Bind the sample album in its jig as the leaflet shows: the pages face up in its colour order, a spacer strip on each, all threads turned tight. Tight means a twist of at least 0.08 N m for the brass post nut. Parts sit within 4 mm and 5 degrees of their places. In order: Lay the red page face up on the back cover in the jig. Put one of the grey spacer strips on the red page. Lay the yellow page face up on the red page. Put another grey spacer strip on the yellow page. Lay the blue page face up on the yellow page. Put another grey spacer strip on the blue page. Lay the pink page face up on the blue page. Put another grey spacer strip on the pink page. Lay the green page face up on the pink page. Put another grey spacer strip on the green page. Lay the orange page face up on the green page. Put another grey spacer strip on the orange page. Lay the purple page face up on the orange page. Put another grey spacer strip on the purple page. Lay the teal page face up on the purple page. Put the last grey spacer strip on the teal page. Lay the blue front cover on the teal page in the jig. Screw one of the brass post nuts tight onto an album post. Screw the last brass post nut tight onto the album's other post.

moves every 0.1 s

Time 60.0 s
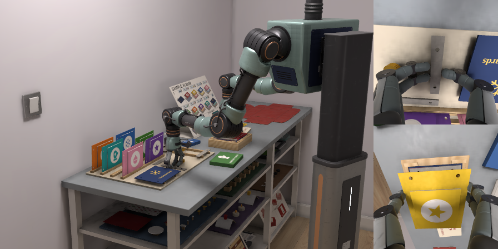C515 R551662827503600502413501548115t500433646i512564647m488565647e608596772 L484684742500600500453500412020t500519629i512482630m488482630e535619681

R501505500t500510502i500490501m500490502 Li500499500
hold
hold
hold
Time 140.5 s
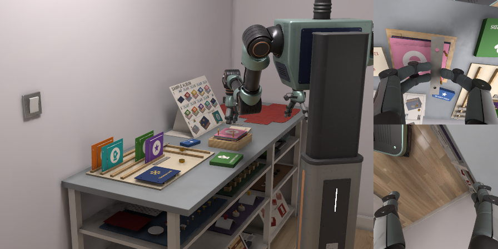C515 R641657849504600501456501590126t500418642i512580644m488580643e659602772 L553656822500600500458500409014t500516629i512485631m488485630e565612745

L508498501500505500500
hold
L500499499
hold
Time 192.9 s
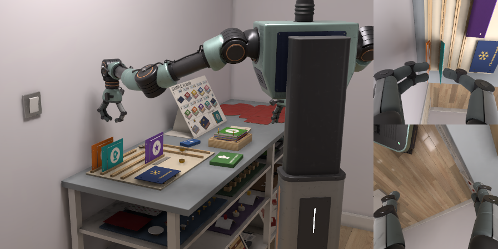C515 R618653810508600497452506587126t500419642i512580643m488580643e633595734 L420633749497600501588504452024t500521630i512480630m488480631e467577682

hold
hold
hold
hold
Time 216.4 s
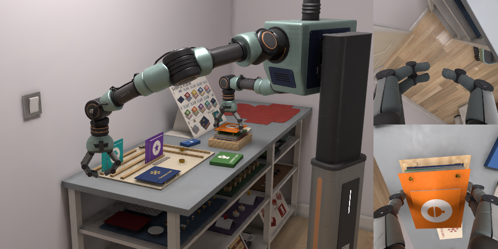C515 R551664827502600501413501549115t500432646i512564647m488564647e606596771 L425650633498600500596502527020t500520629i512482630m488482630e495555613

R502509500
R501508499
R501505499
R502502500500500500500
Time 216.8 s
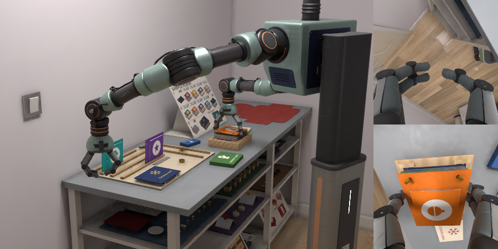C515 R551667827502600502413501549115t500432646i512564647m488564647e606595772 L425650633498600500596502527020t500520629i512482630m488482630e495555613

R502500499
hold
Rt500509502i500493501m500492501
Rt500503501i500498501m500497501
R502500500t500499500i500501500m500501500
R502500500t500498500i500502500m500502500
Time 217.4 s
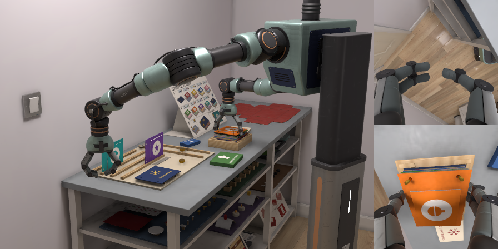C515 R551668827503600502413501549117t500431646i512565647m488566647e606595772 L425650633498600500596502527020t500520629i512482630m488482630e495555614

Rt500497500i500502500m500503500
Rt500496500i500504500m500504500
Rt500490497i500512498m500511498
Rt500490497i500512497m500511497
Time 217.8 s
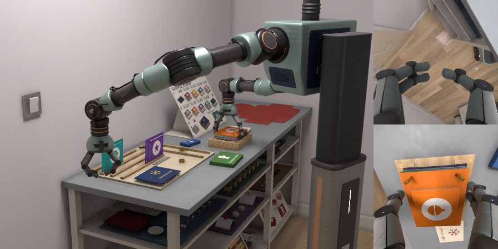C515 R551668827503600502413502549126t500426645i512572646m488572646e606595772 L425650633498600500596502527020t500520629i512482630m488482630e495555614

Rt500493497
hold
hold
hold
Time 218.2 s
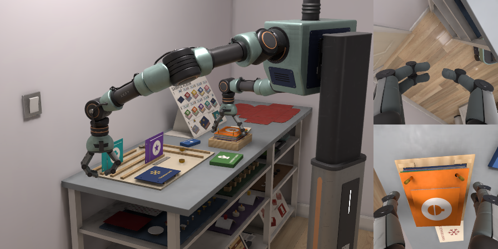C515 R551668827503600502413501549126t500418642i512579644m488579644e606595772 L425650633498600500596502527020t500520629i512482630m488482630e495555614

hold
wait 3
R502497499
R503490500
R504483501
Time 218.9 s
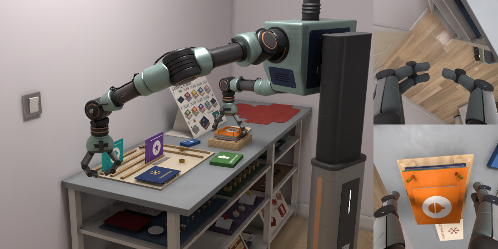C515 R551665828503600502413501549126t500418642i512580644m488579644e606596772 L425650633498600500596502527020t500520629i512482630m488482630e495555614

R508479505
R512478508
R513482508
R510487506
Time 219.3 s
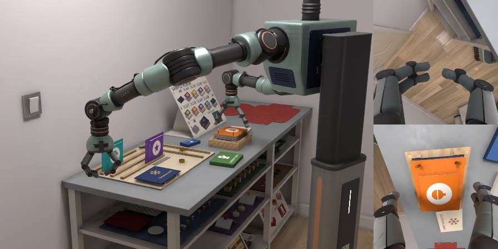C515 R555658830502600502413501549126t500418642i512580644m488579644e609598772 L425650633498600500596502527020t500520629i512482630m488482630e495555613

R506492504
hold
hold
hold
B500500499
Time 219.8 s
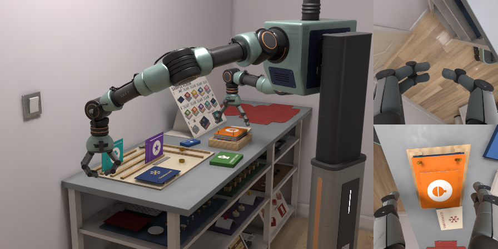C515 R556656831503600502413501549126t500418642i512580644m488579644e609598772 L425650633498600500596502527020t500520629i512482630m488482630e495555613

B502498491
B505494476
B508489459
B510484445
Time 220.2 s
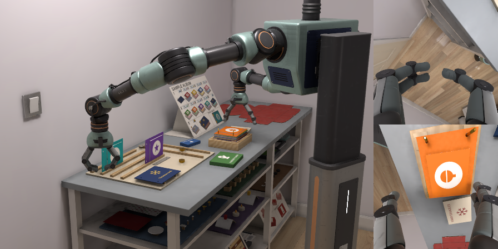C515 R565656837503600502416501554126t500418642i512580644m488579644e615597775 L423650647498600501598501521020t500520629i512482630m488482630e492555624

B512482436
B513481431
B513481431
B512482437
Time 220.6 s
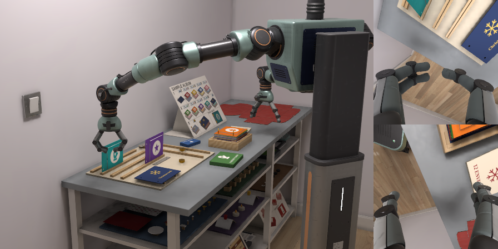C515 R605657855503600501430502571126t500418642i512580644m488579644e637598783 L425650701498600500600502500020t500520629i512482630m488482630e486554658

B510486447
B507490461
B504494478
B503498489
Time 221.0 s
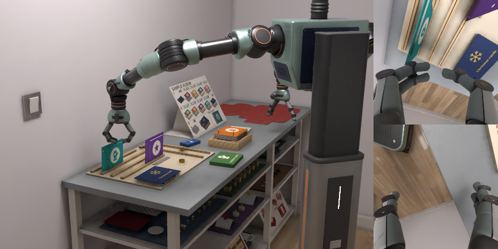C515 R623657860503600500437501578126t500418642i512580644m488579644e651598785 L429650724498600500599502490020t500520629i512482630m488482630e486555680

B506499484
B512498468
B518497451
B523496439
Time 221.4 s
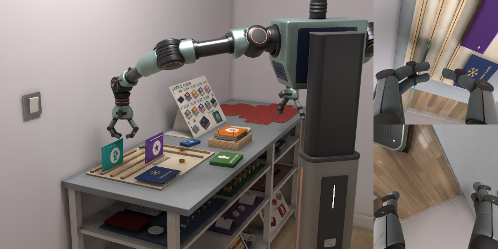C515 R635655863503600501444501583126t500418642i512580644m488579644e658597787 L431650743499600501598501482020t500520629i512482630m488482630e485555696

R504503503 B526494433
B527494430
B524495435
B520496444
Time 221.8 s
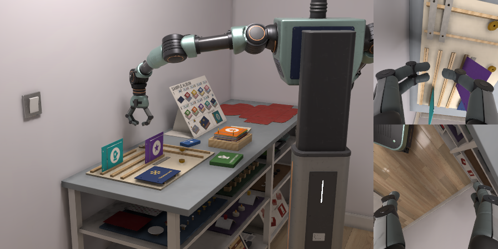C515 R672657870503600499463502593126t500418642i512580644m488579644e674598790 L446650798499600501592502461020t500520629i512482630m488482630e487554735

B515496458
B509498474
hold
hold
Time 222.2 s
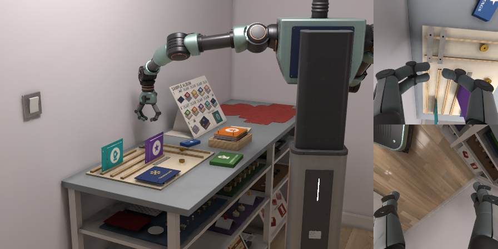C515 R682657870503600499469501595126t500418642i512580644m488579644e681598790 L452650813498600501589502455020t500520629i512482630m488482630e490554751

hold
hold
hold
hold
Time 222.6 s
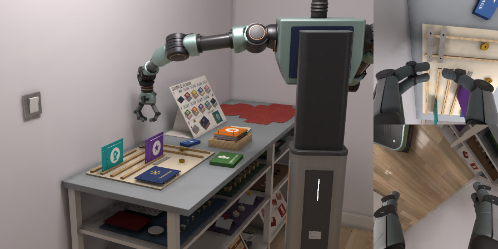C515 R681656869503600500469501595126t500418642i512580644m488579644e681598790 L452650811499600501589502455020t500520629i512482630m488482630e490555750

hold
hold
L501498497
hold
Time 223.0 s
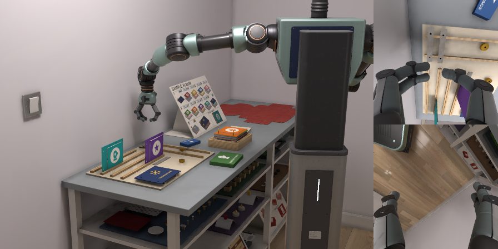C515 R682656870503600499469501595126t500418642i512580644m488579644e681598790 L452650812499600501589502455020t500520629i512482630m488482630e490555750

hold
hold
hold
hold
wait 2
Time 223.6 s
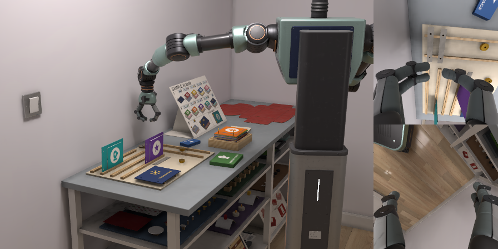C515 R682656870503600500469501595126t500418642i512580644m488579644e681598790 L452650812499600501589502455020t500520629i512482630m488482630e490555750

L504506498
L507515500500501500500
L510526502
L512536504499502500500
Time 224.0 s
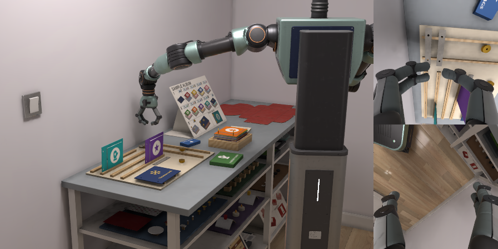C515 R682656870503600500469501595126t500418642i512580644m488579644e681598790 L454656812499600501589501454021t500520629i512482630m488482630e492567748

L514540505499502499500
L513533505
L508520502
L504508499
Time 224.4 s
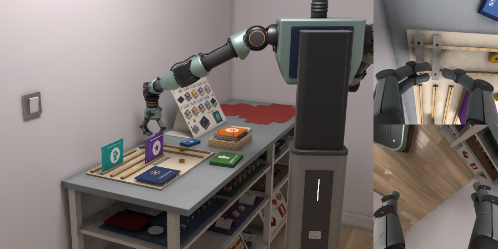C515 R682657870503600499469502595126t500418642i512580644m488579644e681598790 L458669814501600500588499453021t500520629i512482630m488482630e499583752

hold
L501498498
hold
hold
hold
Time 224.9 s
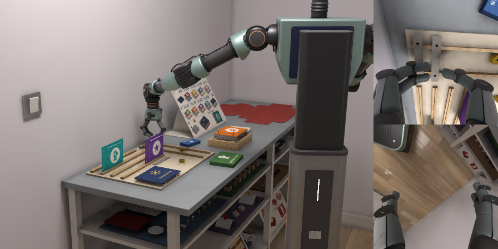C515 R682656870503600500469501595126t500418642i512580644m488579644e681598790 L458670814500600500588500453021t500520629i512482630m488482630e500583752

hold
hold
L502498498
L503498498
hold
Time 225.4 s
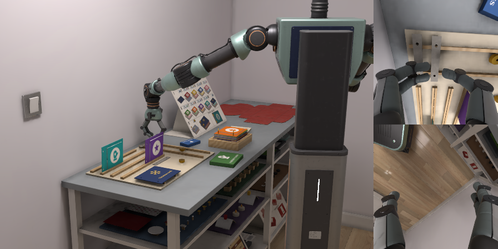C515 R682656870503600500469501595126t500418642i512580644m488579644e681598790 L459670814500600500588500453021t500520629i512482630m488482630e499583751

hold
hold
L500506499501501500500
L500514499501501499500
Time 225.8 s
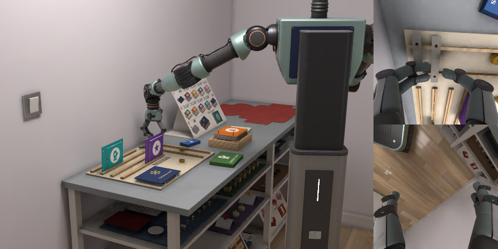C515 R682656870503600500469501595126t500418642i512580644m488579644e681598790 L459672814500600501588500452021t500520629i512482630m488482630e500584752

L500518499502501499500
L500516499
L500514498
L501511499
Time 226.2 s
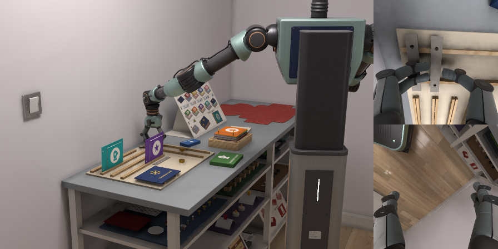C515 R682656870503600500469501595126t500418642i512580644m488579644e681598790 L458680814501600502588500452021t500520629i512482630m488482630e504589756

L501505499
hold
hold
Lt500495500i500504500m500504500
Lm500505500
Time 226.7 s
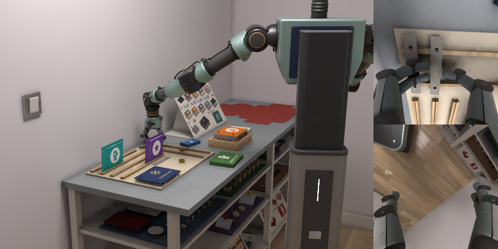C515 R682656870503600500469501595126t500418642i512580644m488579644e681598790 L458681814501600502588500452020t500519629i512482630m488482630e505590757

Lt500495500i500505500m500505500
Lt500501500i500500501m500501500
Lt500499499i500501499m500501499
Lt500498498i500502499m500502499
hold
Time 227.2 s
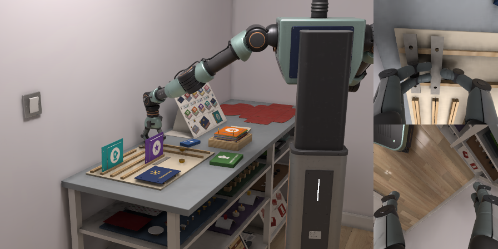C515 R682656870503600500469501595126t500418642i512580644m488579644e681598790 L458681814501600502588500452014t500517629i512485630m488485630e505590757

Lt500496498i500503499m500503499
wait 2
L500493498
L501485498
L502475499
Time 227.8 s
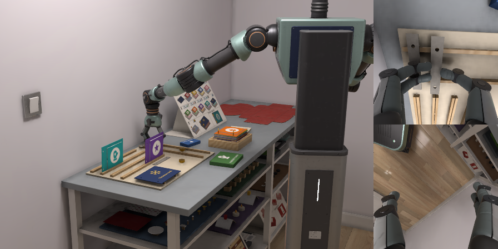C515 R682657870503600499469502595126t500418642i512580644m488579644e681598790 L458677814501600502588500452014t500516629i512485631m488485631e503588755

L507469501500502500500
L523473506500509500500
L540483511500515500500
L550490515500519499500
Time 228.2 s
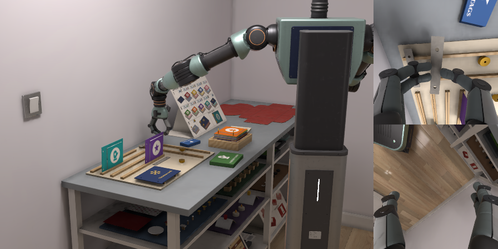C515 R682656870503600499469501595126t500418642i512580644m488579644e681598790 L469668818501600502579501439014t500516629i512485631m488485631e498581748

L552493516500520499500
L550494516500520500500
L549494515500520500500
L550493516500520500500
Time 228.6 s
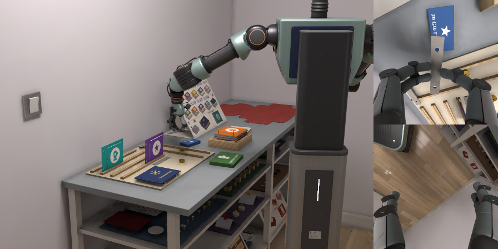C515 R682656870503600500469501595126t500418642i512580644m488579644e681598790 L488667824501600501561500421014t500516629i512485631m488485631e500585748

L550493515500519500500
L550493515500519500500
L551493516500520500500
L550494516500520500500
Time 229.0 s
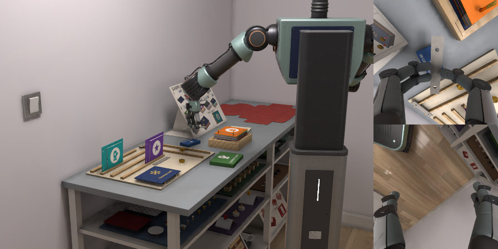C515 R682656870503600500469501595126t500418642i512580644m488579644e681598790 L511664832501600501533500406014t500516629i512485631m488485631e508596751

L550494515500519500500
L550494515500519500500
L551493515500520500500
L551493516500520500500
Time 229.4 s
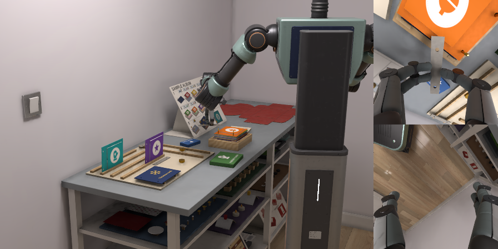C515 R682656870503600500469501595126t500418642i512580644m488579644e681598790 L529662838501600501509500400014t500516629i512485631m488485631e523608758

L551494516500520500500
L550494516500520500500
L550494515500520501500
L549494515501519501500
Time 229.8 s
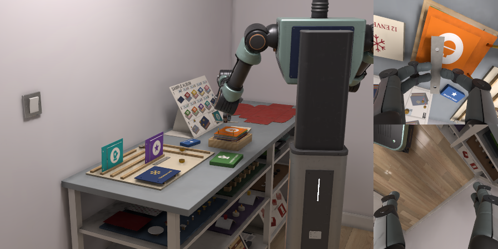C515 R682657870503600500469501595126t500418642i512580644m488579644e681598790 L552660845501600500477500403014t500516629i512485631m488485631e543616766

L551494515501520500500
L551493515500520500500
L550494515500519501500
L550494516500520501500
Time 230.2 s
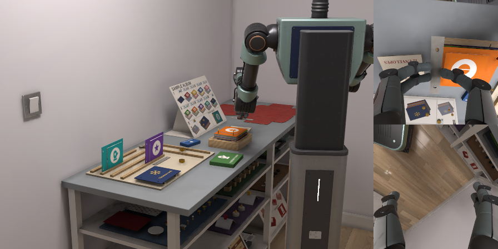C515 R682657870503600500469501595126t500418642i512580644m488579644e681598790 L573658852501600500451500413014t500516629i512485631m488485631e564618774

L550494516500520500500i500504498
L548493515500519500500
L544494513501517500500
L534495510501513500500
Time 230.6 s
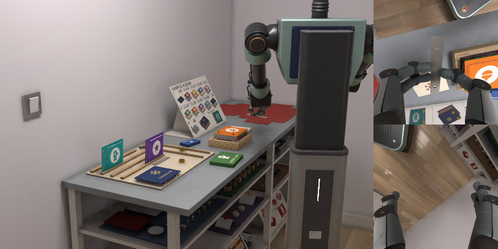C515 R682657870503600500469501595126t500418642i512580644m488579644e681598790 L592656858501600500430500429014t500516629i512485631m488485631e581614780

L523497507501509500500
L512498503500505500500
L503498500500502500500
L500499499
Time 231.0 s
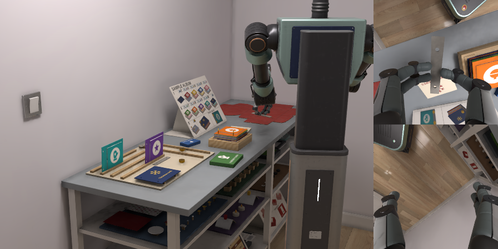C515 R682657870503600500469501595126t500418642i512580644m488579644e681598790 L596655860500600500425500434014t500516629i512485631m488485631e586611782

hold
B500500501
B496499509
B490497525
B484495542
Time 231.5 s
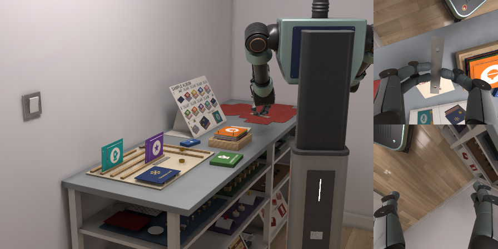C515 R678657870503600499466502594126t500418642i512580644m488579644e679598790 L593656858500600500427500431014t500516629i512485631m488485631e584611779

B479494556
B474493566
B473492570
B475492565
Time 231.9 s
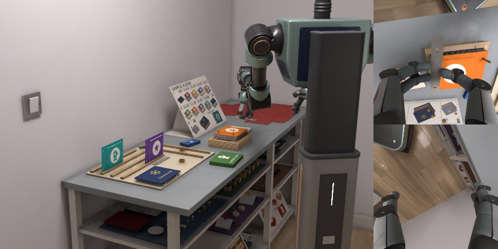C515 R652656866503600500450501586126t500418642i512580644m488579644e668598788 L571655839500600500441500420014t500516629i512485631m488485631e577612760

B478493559
B483495545
B489497529
hold
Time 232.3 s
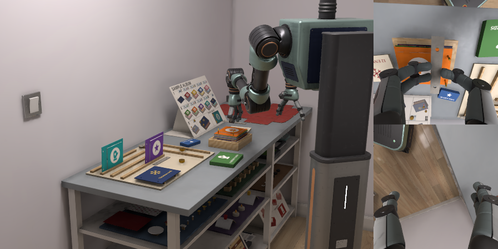C515 R634656860503600501438501579126t500418642i512580644m488579644e660598786 L557655822500600500452500412014t500516629i512485631m488485631e573611746

hold
hold
hold
hold
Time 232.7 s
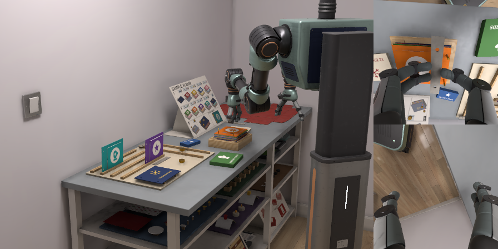C515 R633657861503600500438502579126t500418642i512580644m488579644e659598785 L556655823500600500452500412014t500516629i512485631m488485631e573611746

hold
hold
hold
hold
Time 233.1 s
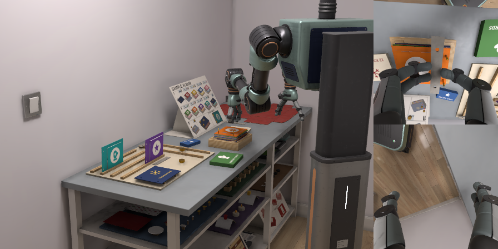C515 R633656860503600501438501579126t500418642i512580644m488579644e659598785 L556655822500600500452500412014t500516629i512485631m488485631e573611746

hold
L499500499
L497500499
hold
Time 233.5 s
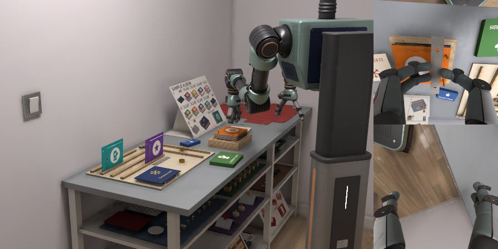C515 R633656861503600501438501579126t500418642i512580644m488579644e659598785 L556656822500600500452500412014t500516629i512485631m488485631e572611746

L499499499
hold
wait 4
L499500498
hold
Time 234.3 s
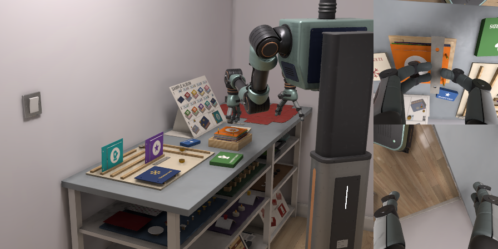C515 R633657861503600501438501579126t500418642i512580644m488579644e659598785 L555656822500600500452500412014t500516629i512485631m488485631e572611745

hold
hold
L491502496
L483506493501499501500
L479507492
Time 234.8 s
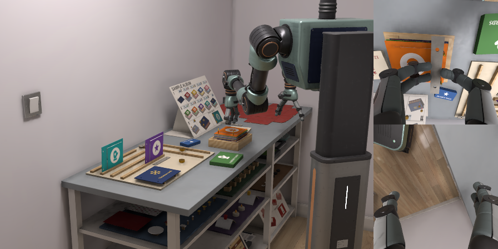C515 R633657861503600501438501579126t500418642i512580644m488579644e659598785 L552657821500600500453500412014t500516629i512485631m488485631e569612744

L483506493
L490507496501500500500
L497509498
L500511498
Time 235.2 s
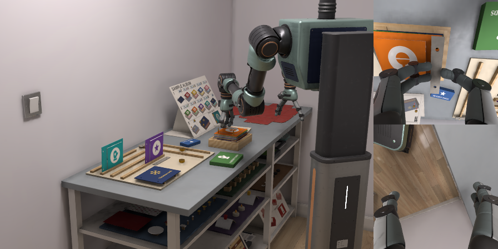C515 R633656861503600501438501579126t500418642i512580644m488579644e659598785 L547661820500600501453501412014t500516629i512485631m488485631e566614742

L501510499
L501506499
hold
hold
